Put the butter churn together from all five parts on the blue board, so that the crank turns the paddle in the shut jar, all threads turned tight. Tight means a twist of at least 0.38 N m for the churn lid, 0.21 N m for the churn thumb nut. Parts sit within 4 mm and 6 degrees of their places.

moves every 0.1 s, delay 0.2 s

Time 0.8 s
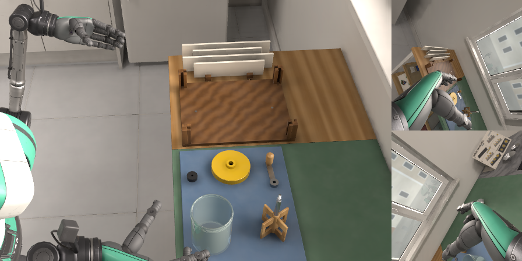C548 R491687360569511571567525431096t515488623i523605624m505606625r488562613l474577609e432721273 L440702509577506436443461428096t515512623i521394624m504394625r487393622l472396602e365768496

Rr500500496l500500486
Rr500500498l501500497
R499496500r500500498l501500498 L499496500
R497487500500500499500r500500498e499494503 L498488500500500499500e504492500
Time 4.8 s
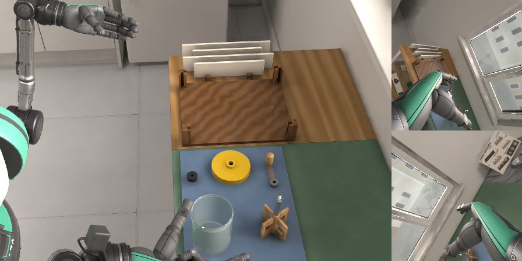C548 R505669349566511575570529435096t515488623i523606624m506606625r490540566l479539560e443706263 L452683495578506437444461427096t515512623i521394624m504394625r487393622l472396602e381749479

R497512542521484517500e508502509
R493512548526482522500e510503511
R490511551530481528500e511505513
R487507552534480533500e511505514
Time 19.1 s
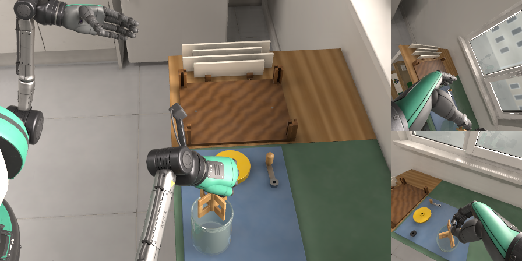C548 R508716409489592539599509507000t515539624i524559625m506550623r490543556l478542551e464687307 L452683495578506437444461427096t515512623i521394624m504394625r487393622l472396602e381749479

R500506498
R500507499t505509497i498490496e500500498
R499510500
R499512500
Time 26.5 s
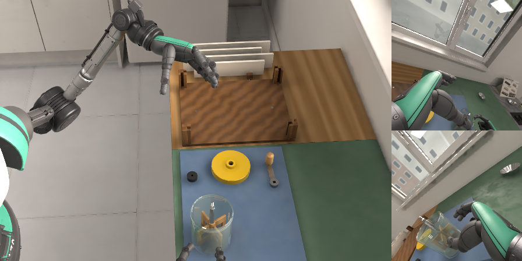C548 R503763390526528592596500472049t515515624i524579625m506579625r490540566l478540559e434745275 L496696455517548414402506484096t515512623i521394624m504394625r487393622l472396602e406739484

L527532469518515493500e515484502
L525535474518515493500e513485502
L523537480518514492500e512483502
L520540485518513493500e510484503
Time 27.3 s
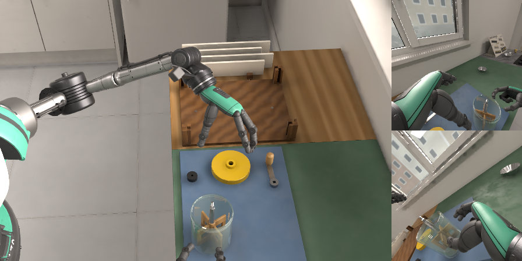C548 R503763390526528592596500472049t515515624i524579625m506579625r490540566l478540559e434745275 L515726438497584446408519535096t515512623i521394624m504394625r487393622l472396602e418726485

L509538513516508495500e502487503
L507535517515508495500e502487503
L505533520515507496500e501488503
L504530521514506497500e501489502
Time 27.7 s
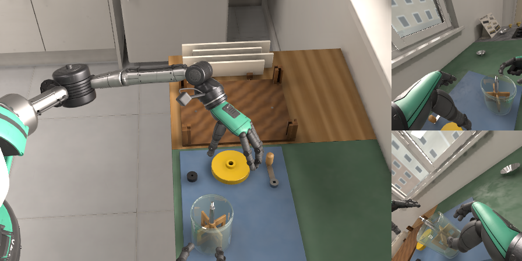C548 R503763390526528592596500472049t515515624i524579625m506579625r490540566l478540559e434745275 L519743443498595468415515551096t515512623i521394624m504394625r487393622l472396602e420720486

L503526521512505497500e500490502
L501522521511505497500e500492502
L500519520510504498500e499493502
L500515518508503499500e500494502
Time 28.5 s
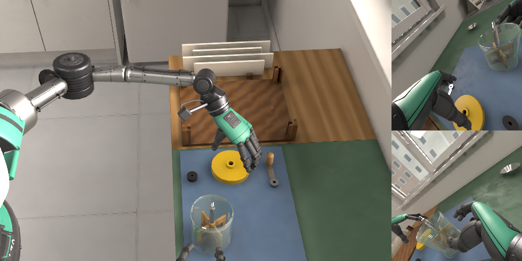C548 R503763390526528592596500472049t515515624i524579625m506579625r490540566l478540559e434745275 L521761460501600496424503565096t515512623i521394624m504394625r487393622l472396602e421713488

L500501501501500500500
hold
hold
hold
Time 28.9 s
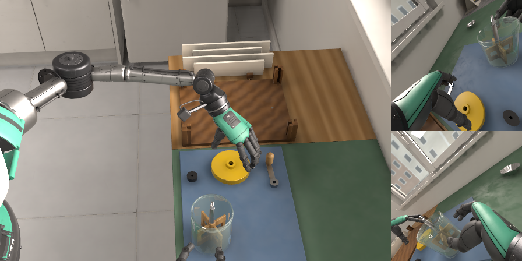C548 R503763390526528592596500472049t515515624i524579625m506579625r490540566l478540559e434745275 L521762462501600499424502565096t515512623i521394624m504394625r487393622l472396602e420712488

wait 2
Lt500504499i500495498m500498499
Lt498512494i500491495m500491495r500495497l500498498
Lt501519489i500480487m500483489r500487492l499491494
Lt501519486i500480485m500482487r500483489l499487490
Lt502513489m500489491r500483487l497481483
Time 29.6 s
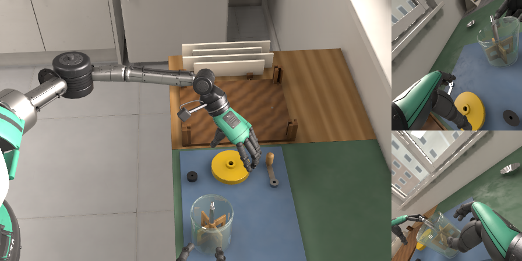C548 R503763390526528592596500472049t515515624i524579625m506579625r490540566l478540559e434745275 L521762462501600499424502565096t514520620i521389622m504388622r487390620l472395602e420712488

Lt499506494i500493493m500491493
Lt497502497r500493494l499493492
Lt499501499l500497496
Ri500501500
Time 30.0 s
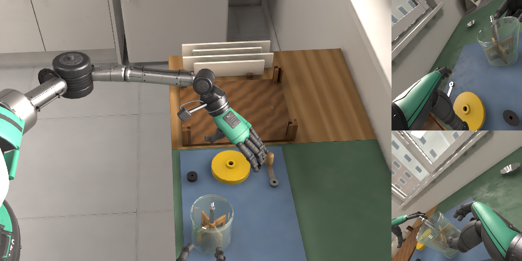C548 R503763390526528592596500472049t515515624i524579625m506579625r490540566l478540559e434745275 L521762462501600499424502565096t515536607i521371608m504372610r487372606l469377586e420712488

Rt500493501i500510499m500504500r500500502
Rt499476499i500527495m500519498r499503518l501497507
Rt499461491i498539489m499532494r497528543l499508531
Rt500459483i497536485m498539487r497570543l494544545
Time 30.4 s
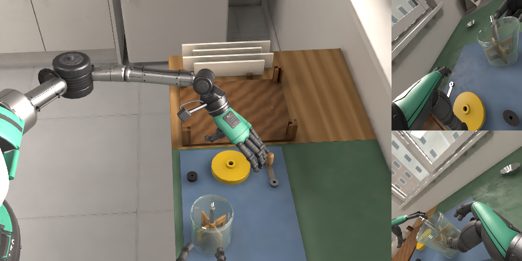C548 R503763390526528592596500472057t515511625i524585625m506581625r490540567l478539559e434745275 L521762462501600499424502565096t515536607i521370607m504370608r487369605l470377585e420712488

Rt500472484m498532486r498585518l489581521
Rt500486489i499512492l492573496
Ri500506496m499509494r501526490
Rt500498497r501508495l501511490
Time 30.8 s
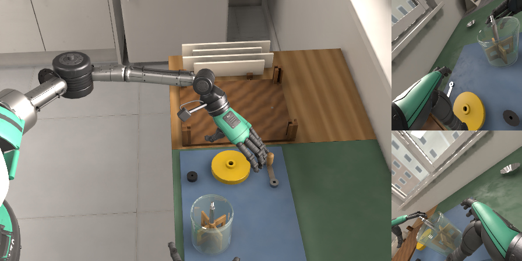C548 R503763390526528592596500472096t515468611i521625610m504625612r487615612l471600603e434745275 L521762462501600499424502565096t515536607i521370607m504370608r487369605l470376585e420712488

R500500502t500504504i500496503m500497503r500498503l502501499 L500499500500499500500t500497503i500505504m500504504r500504503l501504504
R501503509i500494504e498509510 L500499500500494500500t500491507i500506505m500506504r500509508l502505506
R502506517i500495504m500496504r500496504e497518519 L500500501500488500500t500490508i500506505m500506505r500505504l501505506
R504509525t501503503i500501500m501500500r500497503e495524528 L500500503500481500500t500497502i500505504m500506504r500505504
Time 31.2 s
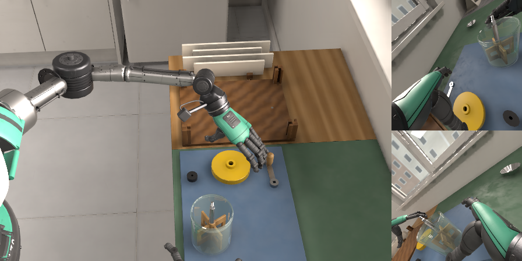C548 R503763391526528592596500472096t515466609i521627609m504628610r487628607l471621589e434745276 L521762462501600499424502564096t515535608i521373609m504371610r487371606l471379588e420712488

R505510529t501503501i500500501m500499500 L501500504500476500500t500500501i500505504m500505504r500504503
R506508527t500501501i500498502m500497502r500498501 L502499504500474500500t501500500
R505507522t500500499i500498501m500499500 L501500503500474501500t500498501
R505505517t500503502i500497501m500499501 L501500503500473501500t500499500i500501501
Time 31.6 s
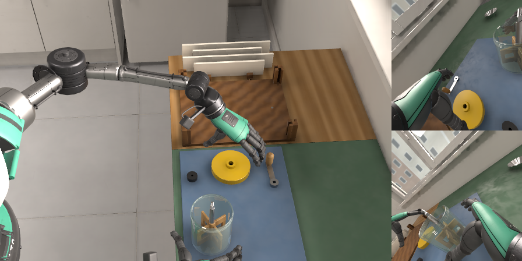C548 R504767401526528593596500473096t515470612i521625611m504625612r487624611l471620590e433753286 L521762463502600500408502540096t515529613i521379615m504379616r487378612l471383592e417711490

R504504515t499500500i500499501m500501500 L501500502500473500500t500497501i500503501m500502501
R504504514t500502501i500498502m500499501 L501500502500473500500t500499501i500501500m500500501
R504503513t500504502i500496502m500498501 L501500503500473500500i500499499
R502502508t500499499i500499500m500499500 L501500503500473500500i500498499m500499500
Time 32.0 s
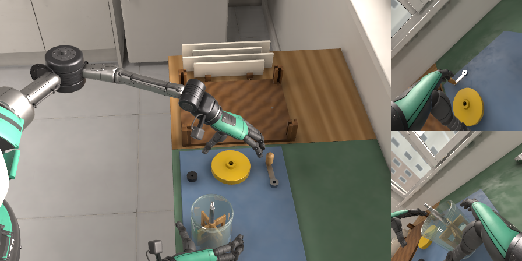C548 R506769408526528592596500473096t515471613i521622613m504624613r487623611l471620590e434756294 L521763464502600500400501503096t515526615i521382616m504381617r487380613l471383592e416710491

Rt500501501i500499500 L501501503500472500500
Rt500504502i500499501m500499500 L501503503500473500500e513500493
R500499500t500506504i500497502m500498501 L501507502500475501500
Rt500505503 L501516502500482501500
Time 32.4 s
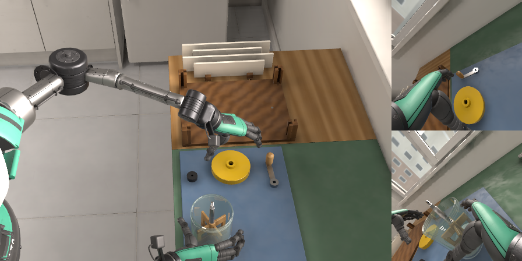C548 R507770411526528592596500473096t515472614i521620614m504623613r487623611l471620590e435757298 L522763466502600501407502465096t515526615i521381615m504380617r487380613l471383592e418711490

Rt500494497i500504498m500501501 L500525501500489501500
L500526501500495500500
L500521501
L500518500
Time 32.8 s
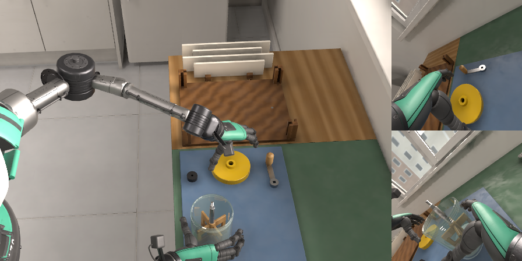C548 R507770411526528592596500473096t515474615i521620615m504623615r487623611l471620590e435757298 L522770467501600501417502444096t515526615i521381615m504380617r487380613l471383592e422713487

L500516500
L500515500
L500512500
L499508500
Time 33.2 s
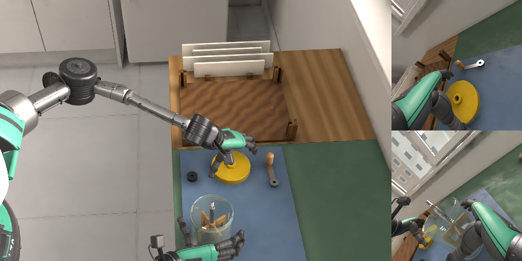C548 R507770411526528592596500473096t515471613i521622613m504623615r487623611l471620590e435757298 L523778467501600501417502444096t515526615i521381615m504380617r487380613l471383592e423716486

hold
hold
L500499500
hold
hold
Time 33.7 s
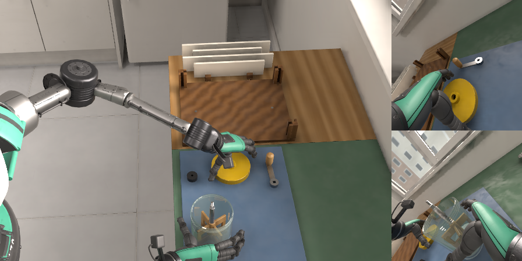C548 R507770411526528592596500473096t515471613i521622613m504623615r487623611l471620590e435757298 L522780467502600501417502444096t515526615i521381615m504380617r487380613l471383592e423717485

hold
R500500501t500503502i500496503m500496503r500497502l501496503 L500499500t500497501i500503502m500505502r500503502l501503503
R500500503500501500500t500505503i500495504m500494504r500496504l501495505 L500498500500501500500t500495503i500504503m500506504r500505504l501504504
R500500503i500494504m500494504r500496503 Li500504504r500505503l501505504
R499500502500500500500i500494504m500494504r500495503l500497503e502499501 L500498500500500500500i500505503m500505503r500505503l500505504
R500500501t500502501i500494504m500495503r500494504l500495504e503498499 L500499500500499500500i500507504m500506503r500506503l500505503
Ri500495503m500495503l500495504 Lt500498501i500508504m500506503l500505504
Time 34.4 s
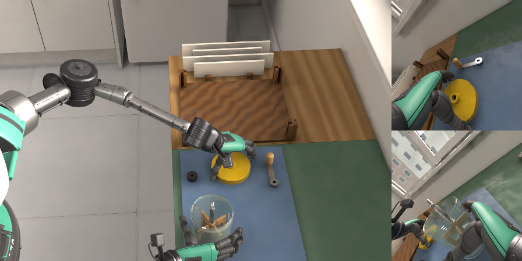C548 R507771412527528592596500472096t515475616i521617618m504617619r487619614l472615594e434757299 L523780467502600501417502445096t515521618i521384619m504385621r487385617l472388596e423717485

Rt500503502i500494504m500495503r500496503l500495504 Lt500498501m500505503r500504503l500505504
Rt500504502i500494503m500495503r500494503l500495503 Lt500497502i500506503m500505502r500504502l500505503
Rt500504502i500493503m500495502r500494503l500496503 Lt500495503m500505501r500505502l500505503
R498500501t500504502i500497501m500495502r500495503l500494504 Lt500495503i500504502m500505501r500505501
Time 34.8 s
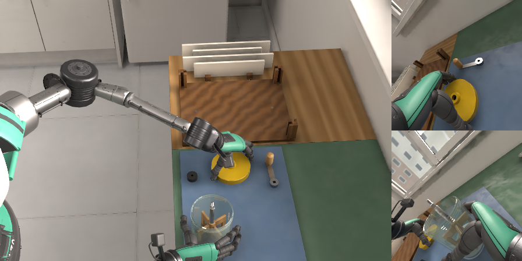C548 R507771412527528592596500472096t515478618i521612622m504611623r488613618l472609599e435757299 L523780467502600501417502444096t515519619i521392623m504392625r488390620l472394601e423717485

Rt500503502m500495501r500496502l500497502 Lt500494503i500499500m500501500r500504500l500500501
Rt500504503m500496501r500495501l500496502 Lt500495501i500501500m500501500r500505500l500503502
Rt500505503m500495500r500495500l500496502 Lt500493501i500503501m500502500
Rt501500500m500495500r500496500l500495503 L500500500t500495501
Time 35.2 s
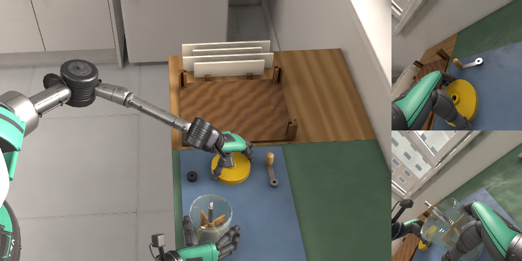C548 R508770412527528592596500472096t515483620i521608623m504605625r488606622l472603603e435757299 L523780467501600501417502444096t515517621i521394624m504395625r488397621l472397603e423717485

Rm500495500r500496500l500495503
Rm500495500r500496500l500495502 Lm500503501r500502500
Rt500514506i500495502m500499500l500502499
Rt500518507i500494502r500499500l500504498
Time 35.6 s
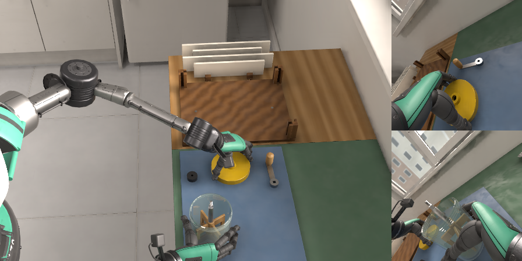C548 R507770412527528592596500472096t515477618i521609623m504600625r488601622l472596607e435757299 L523780467502600501417502444096t515515621i521395624m504395625r488399621l472400605e423717485

Ri500495502
Rm500498500l500501499
Rt500513505m500496501r500497501
hold
L500499500
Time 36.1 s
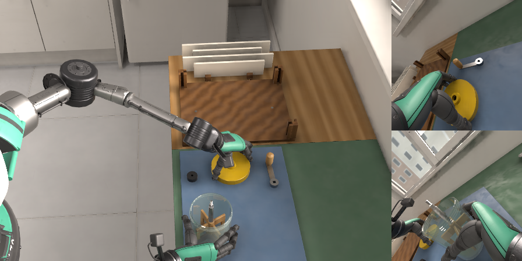C548 R507771412527528592596500472096t515482621i521609623m504601625r488601622l473597606e435757299 L523780467502600501417502444096t515515622i521395624m504395626r487399621l472400605e423717485

L500496500
L499486498500498500500
L499474496500494500500
L497462490500486500500e510488496
L496455484499478501500e517487491
